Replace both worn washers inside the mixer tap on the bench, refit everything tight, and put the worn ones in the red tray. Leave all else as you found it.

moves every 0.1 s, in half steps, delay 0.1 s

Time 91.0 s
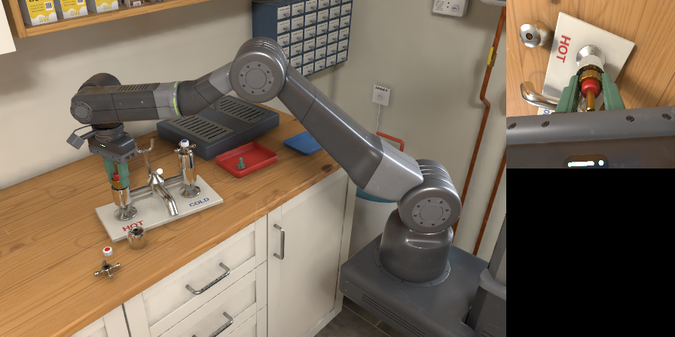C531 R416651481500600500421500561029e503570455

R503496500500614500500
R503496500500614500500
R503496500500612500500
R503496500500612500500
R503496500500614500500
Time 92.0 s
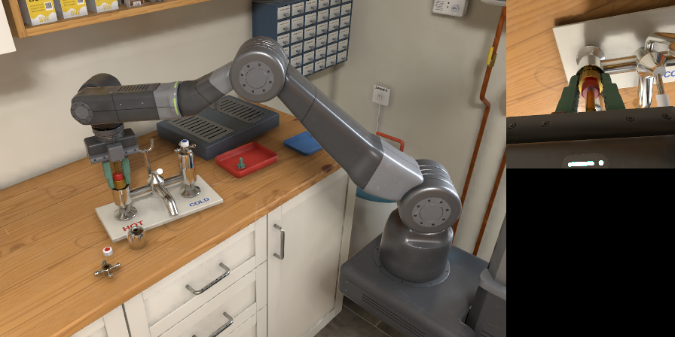C531 R416651481500600500592500539029e503570455

R503496500500614500500
R503496500500614500500
R503496500500612500500
R503496500500612500500
R503496500500610500500
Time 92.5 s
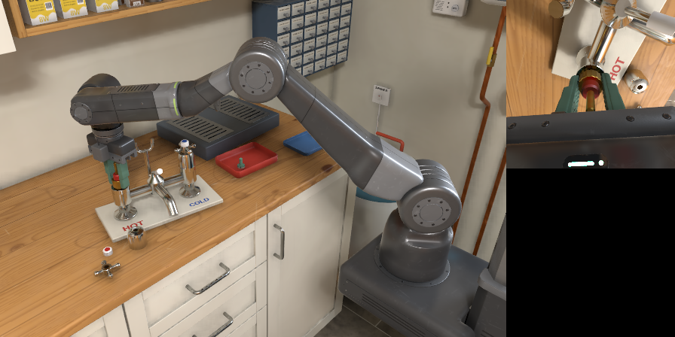C531 R416651481500600500580500440029e502570455

R503496500500594500500
R503496500500570500500
R503496500500540500500
hold
hold
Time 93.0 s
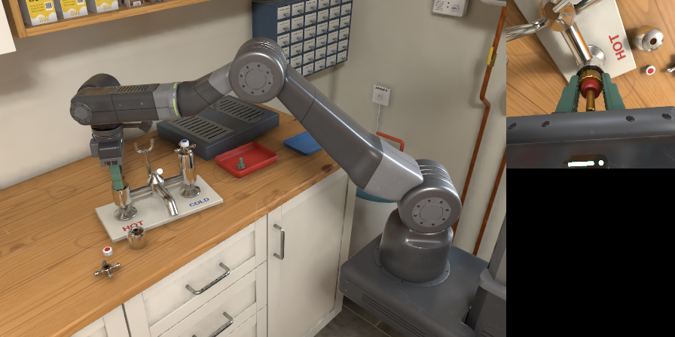C531 R416651481500600500518500402029e502570455

hold
R503494500500500500514
hold
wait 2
R504496499
hold
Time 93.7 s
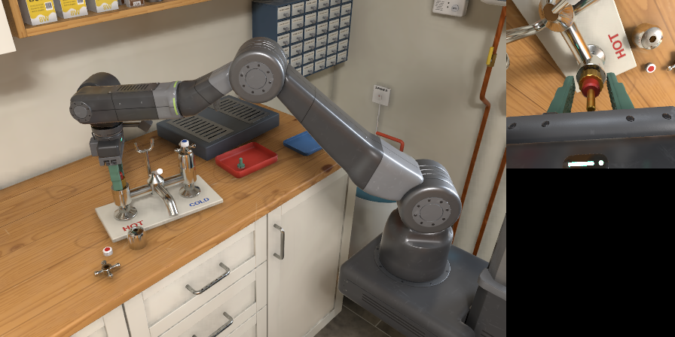C531 R416650481500600500517500402043e502570455

R504500499500486500500
R503500500500460500500
R503498500498430501500
R503498500498406501500
R503498500500394500500
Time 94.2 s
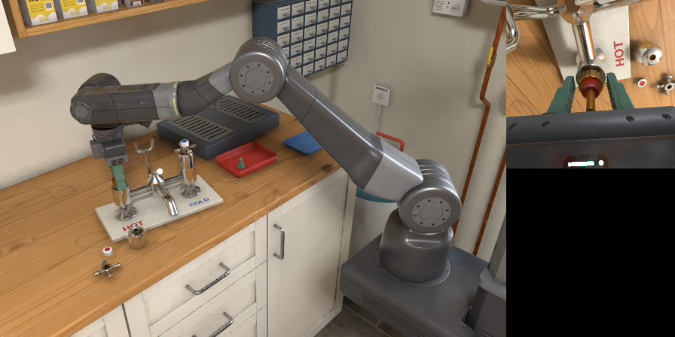C531 R416651481500600500552500415043e502570455

R504498499500388500500
R503498498500386500500
R503496500500388500500
R503498500500388500500
R503498500500388500500
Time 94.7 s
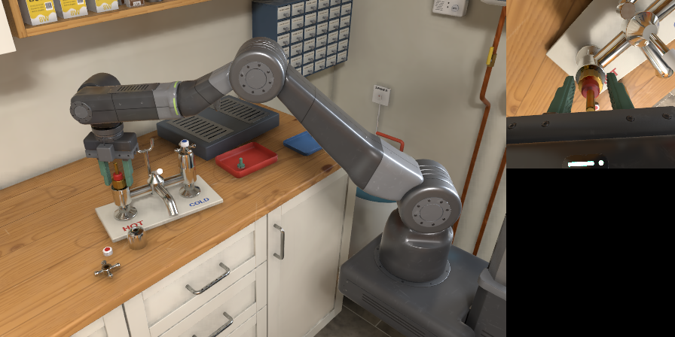C531 R416650481500600500600500501043e502570455

R503498500500388500500
R503498500500386500500
R503498500500386500500
R504498499500388500500
R504496499500388500500
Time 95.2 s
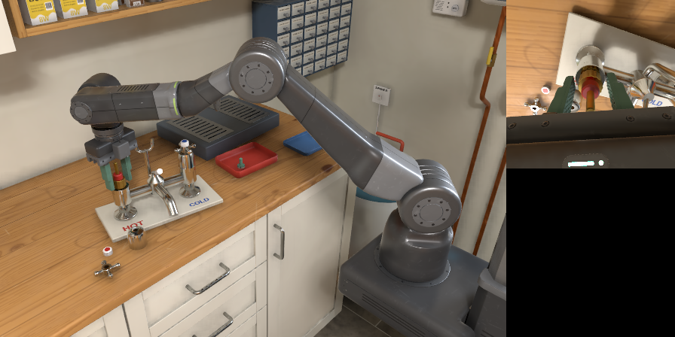C531 R416651481500600500549500587043e502570455

R503496500500388500500
R503498500500388500500
R503500500500388500500
R502498499500386500500
R502496499500386500500
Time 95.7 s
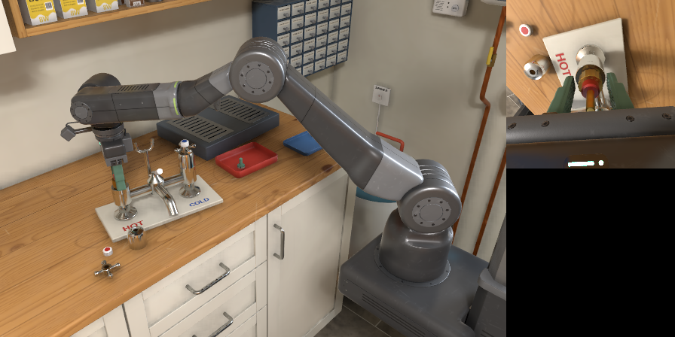C531 R416651481500600500449500586043e503570455

R503498500500388500500
R503498500500388500500
R503498500500388500500
R504498499500388500500
R504498499498386501500
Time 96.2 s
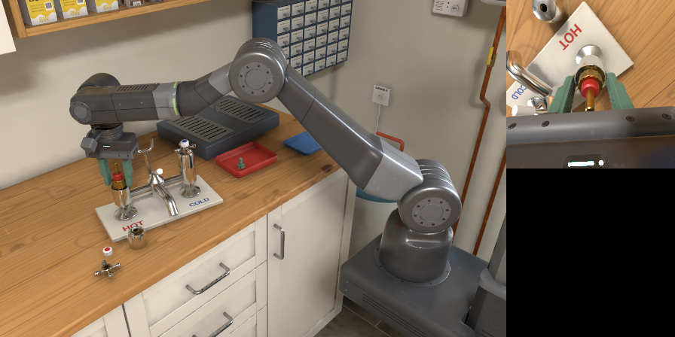C531 R416651481501600500400501499043e502570455

R503496500498386501500
R503498500500398500500
R503498500501418502500
R503498500501446502500
R503496500500476500500
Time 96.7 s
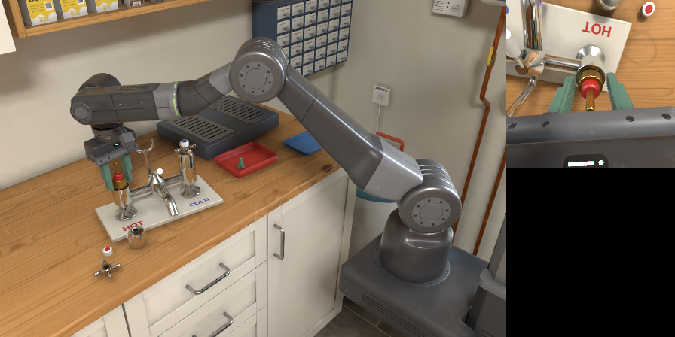C531 R416651481500600500438500421043e502570455

hold
hold
R504498499500500500460
R504498499500500500460
R503498500500500500460
hold
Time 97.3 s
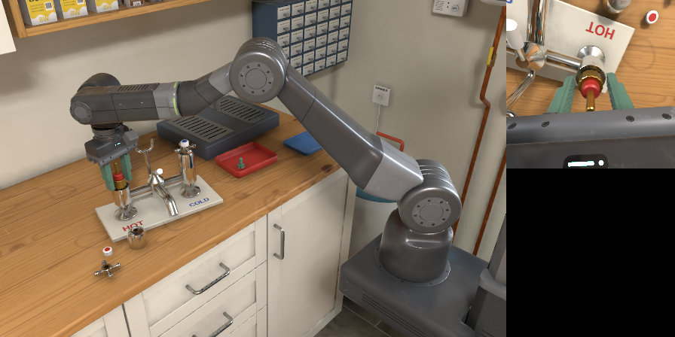C531 R416651481500600500443500418043e502570455

R503498500500500500460
hold
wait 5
R503498500501526502500
R503498500501556502500
R503498500500584500500
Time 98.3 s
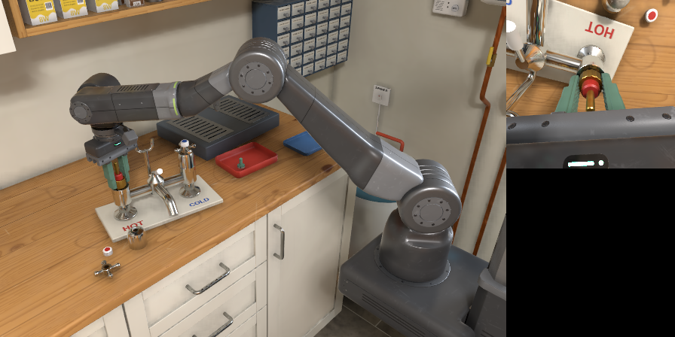C531 R416651481500600500437500422029e502570455

R503498500500602500500
R503498500501610502500
R503498500501612502500
R503498500500614500500
R503498500500614500500
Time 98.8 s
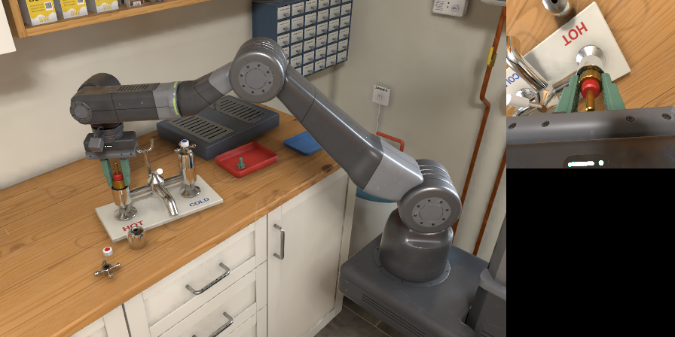C531 R416651481500600500400500502029e502570455

R503498500501612502500
R503496500500612500500
R503496500500614500500
R503496500500614500500
R503496500500612500500
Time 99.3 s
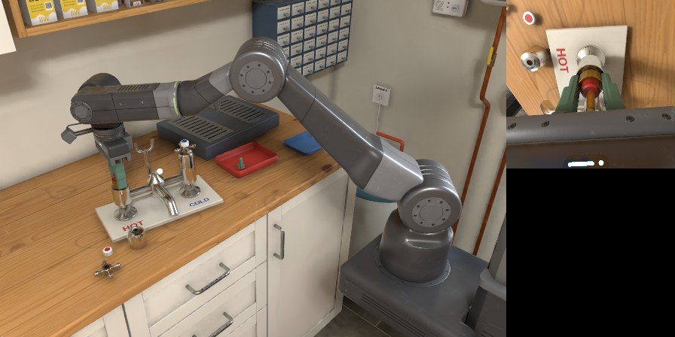C531 R416651481500600500452500588029e503570455

R503496500502612499500
R503496500500612500500
R503496500500614500500
R503496500500614500500
R503496500500612500500
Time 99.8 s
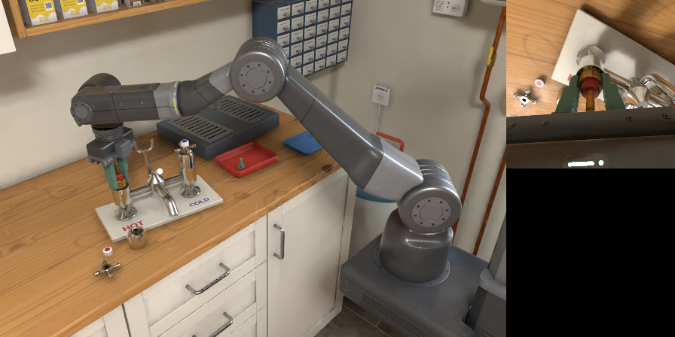C531 R416651481500600500552500585029e503570455

R504496499500612500500
R504496499500614500500
R503496500500614500500
R503496500500612500500
R503496500500612500500
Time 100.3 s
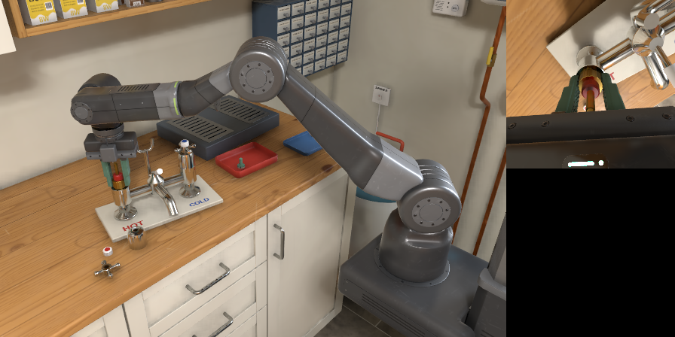C531 R416651481500600500600500497029e503570455

R503496500500612500500
R503496500500614500500
R503496500500610500500
R503496500500592500500
R503496500500570500500
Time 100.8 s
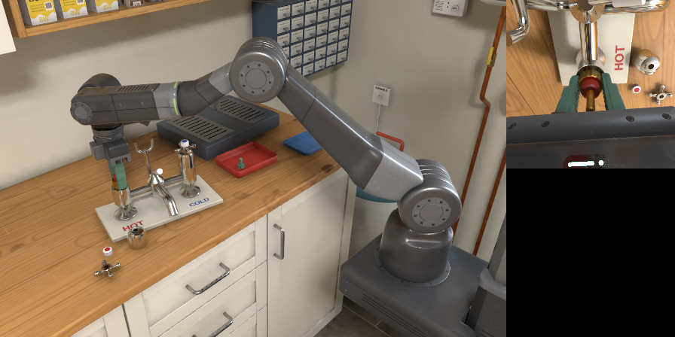C531 R416651481500600500549500413029e502570455

R503496500500540500500
hold
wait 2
R503496500500500500514
hold
hold
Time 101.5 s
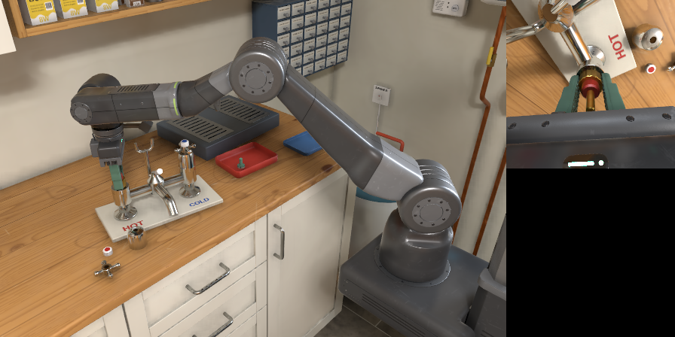C531 R416651481500600500518500402029e502570455

hold
hold
hold
R504498499500486500500
R504498499500460500500
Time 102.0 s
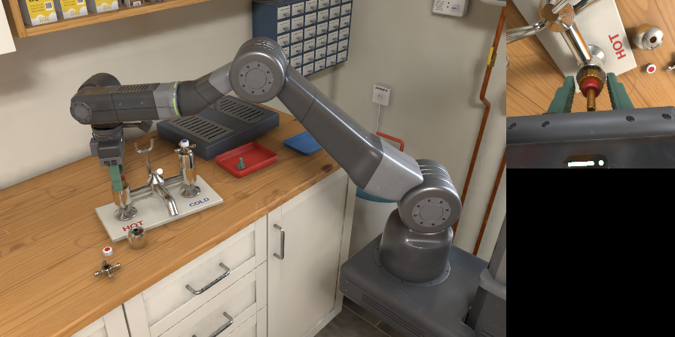C531 R416651481500600500519500402043e502570455

R503498500500432500500
R502498499500408500500
R502498499500392500500
R504498499500388500500
R504498499500388500500
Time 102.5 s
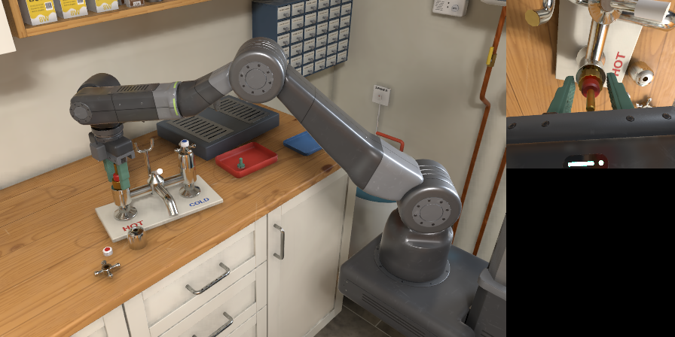C531 R416651481500600500582500442043e502570454

R503496500500388500500
R503496500500386500500
R503498500500386500500
R503498500499388498500
R503498500499388498500
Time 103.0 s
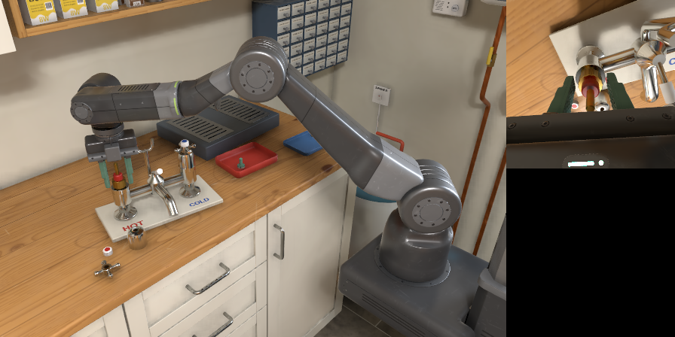C531 R416650481500600500591500542043e503570454

R503498500500388500500
R503498500500388500500
R504498499500388500500
R503498500500386500500
R503496500500386500500
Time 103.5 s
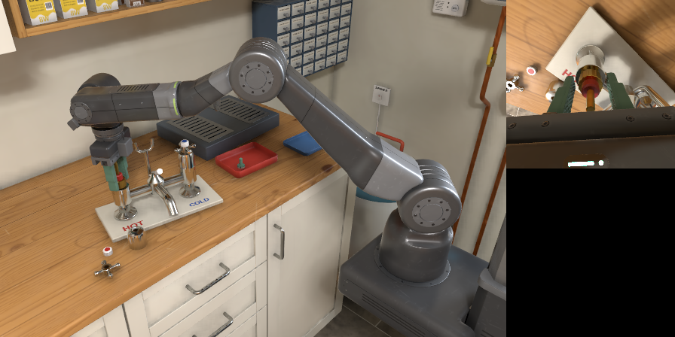C531 R416651481500600500510500600043e502570455

R503498500500388500500
R504498499500388500500
R504498499500388500500
R502498499500388500500
R502498499500386500500
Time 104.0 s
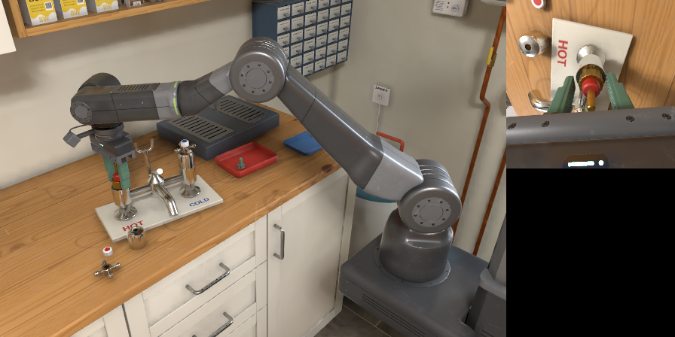C531 R416650481500600500419500558043e503570455

R503498500500386500500
R503498500498388501500
R503498500498388501500
R503498500500388500500
R503496500500398500500
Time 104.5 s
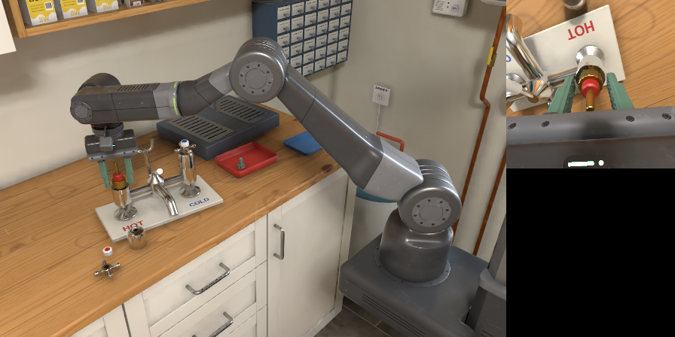C531 R416651481500600500409500459043e502570455

R503498500500416500500
R503498500501446502500
R504498499501476502500
hold
R503498500
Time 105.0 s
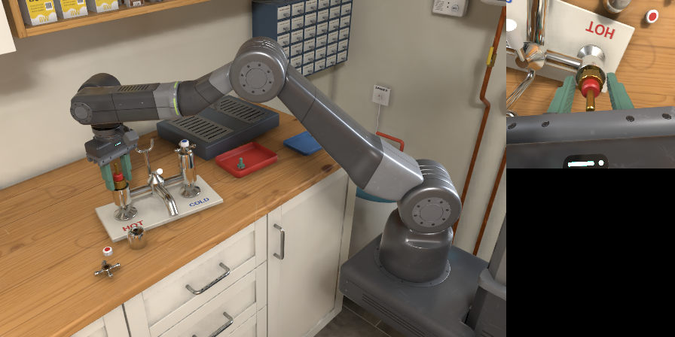C531 R416651481500600500443500418043e503570454

R503498500500500500460
R503498500500500500460
R503498500500500500460
hold
R503498500498500501465
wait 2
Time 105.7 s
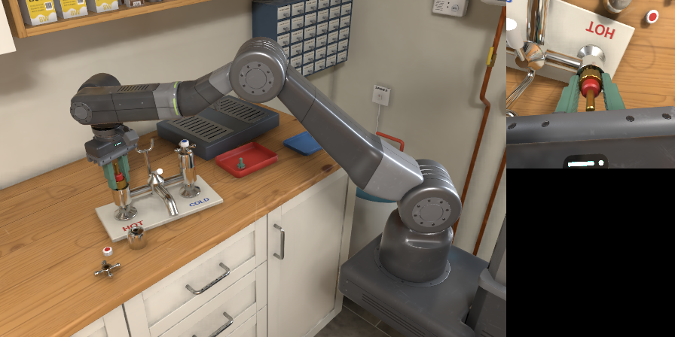C531 R416651481500600500443500418030e503570455

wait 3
R503498500500526500500
R503498500500556500500
R503498500500584500500
R503498500500602500500
R503496500500610500500
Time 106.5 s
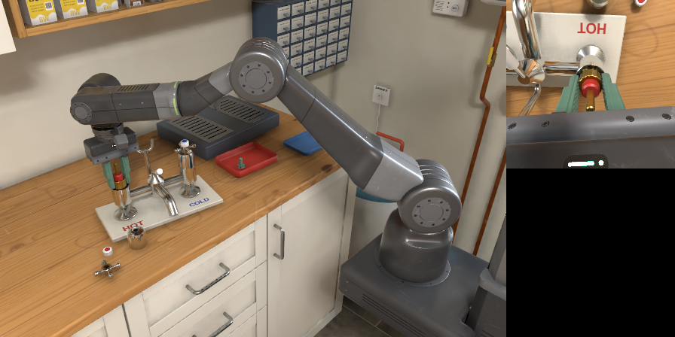C531 R416651481500600500417500444029e502570455

R503496500500612500500
R503496500500612500500
R503496500500612500500
R503496500500612500500
R503496500500612500500
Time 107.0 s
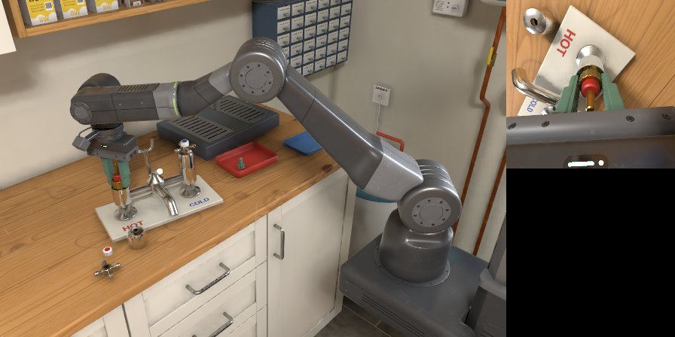C531 R416651481500600500409500542029e502570455

R503496500500612500500
R503496500500612500500
R503496500500612500500
R503496500500612500500
R503496500500612500500
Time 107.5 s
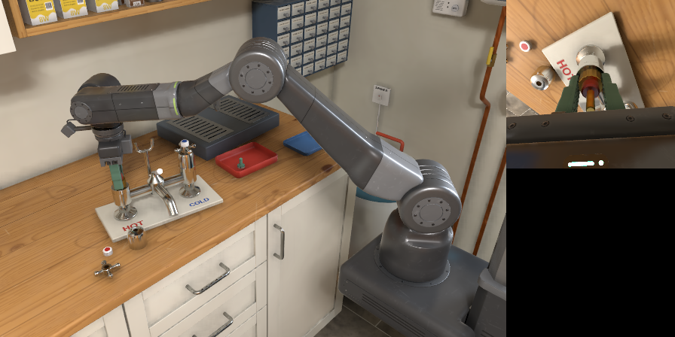C531 R416651481500600500490500600029e502570455

R503496500500612500500
R503496500500612500500
R503496500500612500500
R503496500500612500500
R503496500500612500500
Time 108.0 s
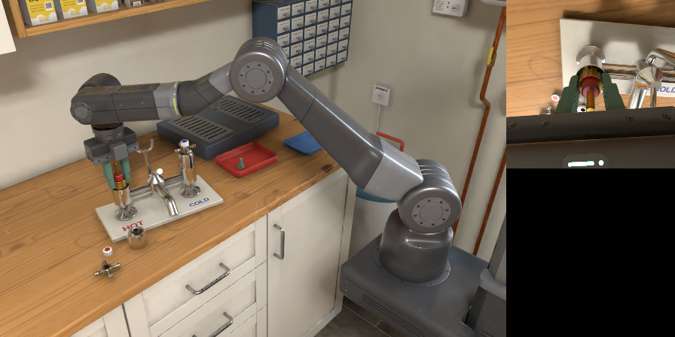C531 R416651481500600500581500559029e503570455

R503496500500612500500
R503496500500610500500
R503496500500592500500
R503496500500572500500
R503496500500552500500
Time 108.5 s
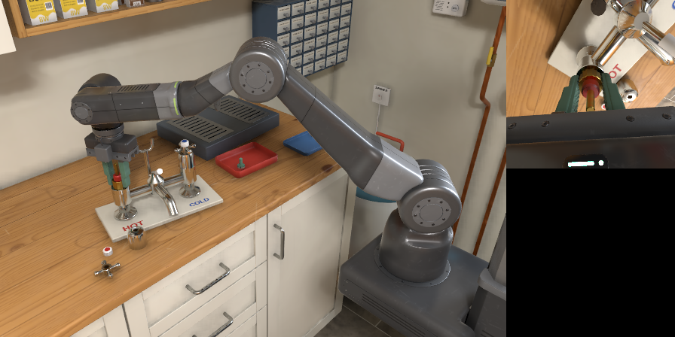C531 R416651481500600500594500466029e503570455

R503496500500538500500
R503496500500532500500
R503494500500530500500
R503496500500520500500
hold
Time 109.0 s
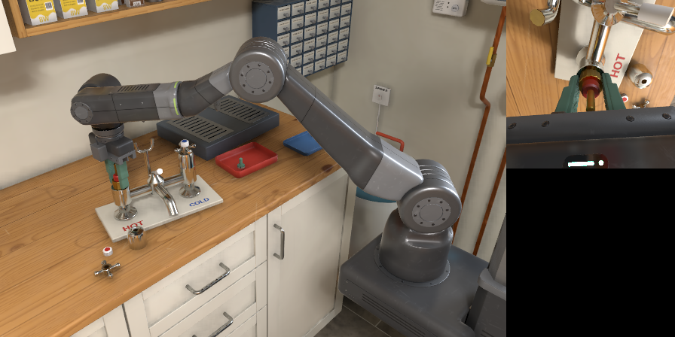C531 R416651481500600500576500436030e503570455

R503496500500506500500
hold
R503496500500506500517
hold
hold
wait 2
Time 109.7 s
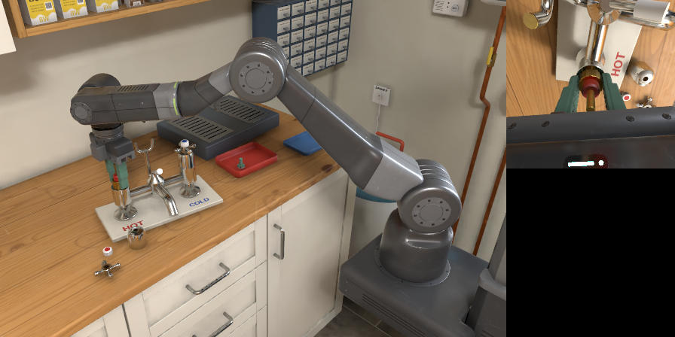C531 R416651481500600500574500433040e502570455

hold
R503496498500498500500
R503482498500484500500
R503466500500468500500
R503448500500462500500
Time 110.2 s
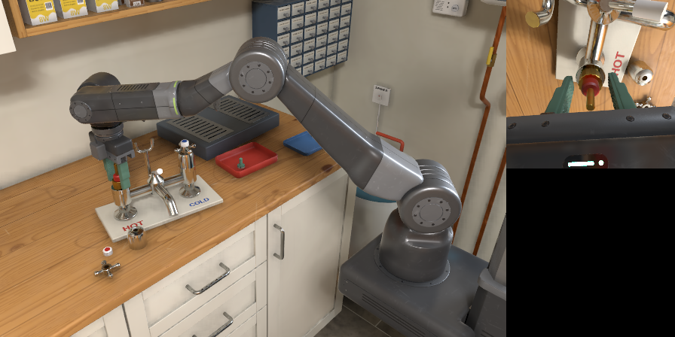C531 R416649481500600500576500435047e503570455

R503436500500460500500
R504428499500460500500
R505430496500462500515
R510446487500462500500
R518468474500460500500
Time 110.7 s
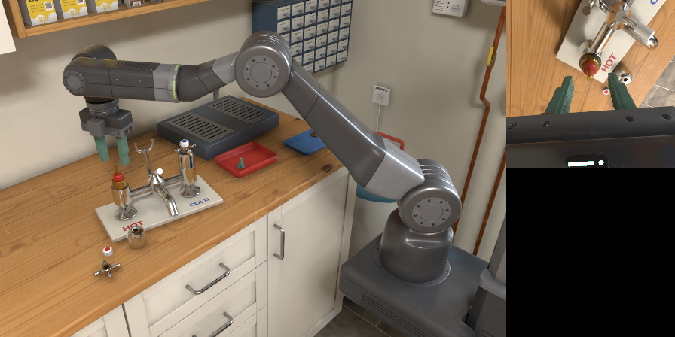C531 R416633481500600500594500467047e505567454

R527498459500460500500
R531524448500462500500
R533548442500462500500
R533562442500462500500
R533568444500462500500
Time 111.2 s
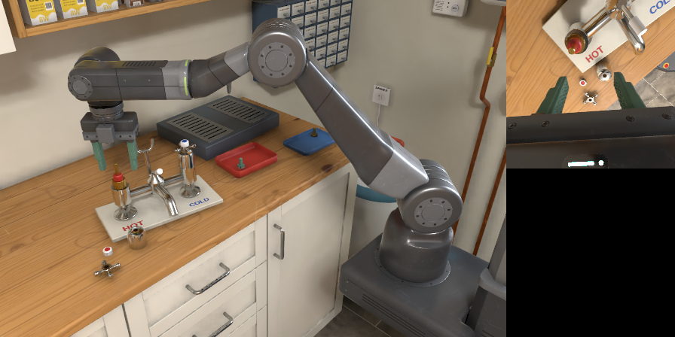C531 R422635470500600500600500503062e511560449

R532572450498460501500
R527572459498460501500
R520568470500462500500
R511554481500462500500
R507538492500464500500
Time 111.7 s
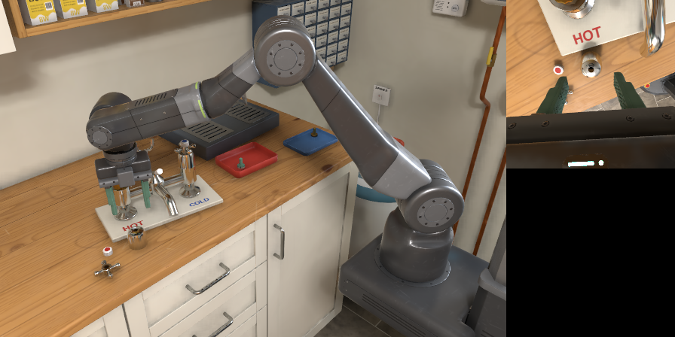C531 R429655457500600500592500539062e513558443

R504518499500478500500
R503504500500492500500
hold
hold
R502514499
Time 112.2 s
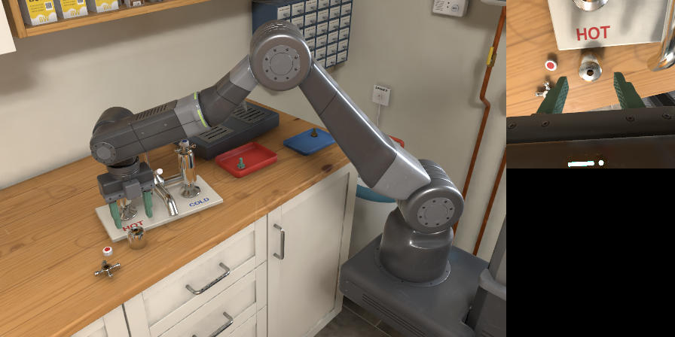C531 R429660457500600500584500554062e511560442

R502532499
R503546500
R503550500
R503542500
R503528500
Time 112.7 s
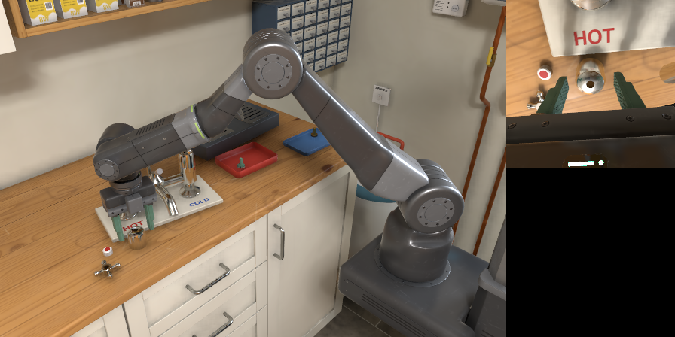C531 R429670457500600500584500554062e508563442

hold
R503502500
hold
R503498500500500500460
R503498500500500500460
R503498500500500500460
hold
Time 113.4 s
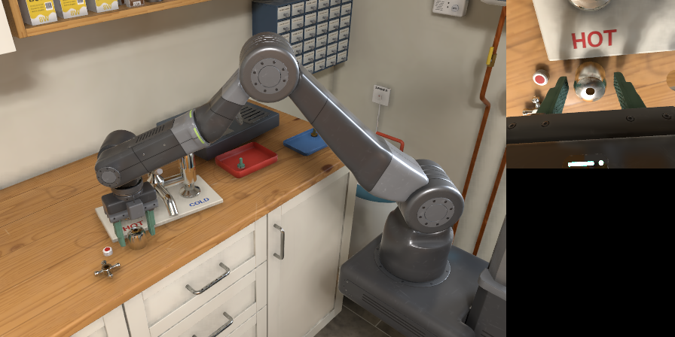C531 R429673457500600500584500554062e506565442

hold
R502498499500500500460
R502498499500500500490
R503498500500500500490
R503498500498500501490
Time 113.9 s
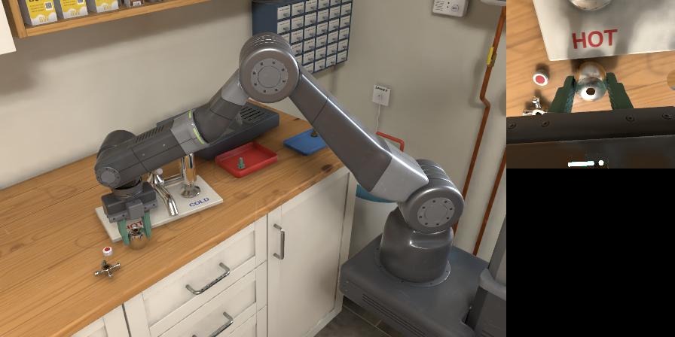C531 R429673457500600500584499554042e506565442

hold
hold
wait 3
R503480500500496500500
R503456500500490500500
R500428503501488502500
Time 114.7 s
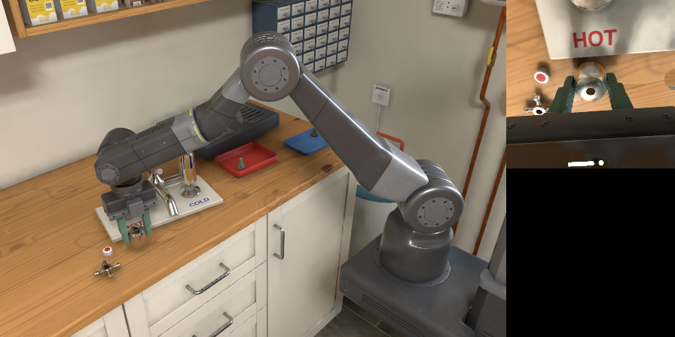C531 R429671457500600500583500556042e507564443

R498408507500488500500
R494396515500488500500
R491396525500488500500
R485402537500490500500
R478406547500490500500
